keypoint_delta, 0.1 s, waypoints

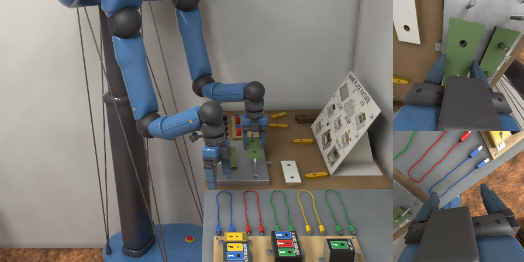R 47 826 1343, 10 99 -10, -49 -4 -87, 94. L 191 881 1668, 0 100 0, -100 0 4, 55. Base. Camera 964, -1 44 90, 100 3 0

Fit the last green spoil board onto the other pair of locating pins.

R500500500500499501500500501 L500502501512501498488501500 B500500500
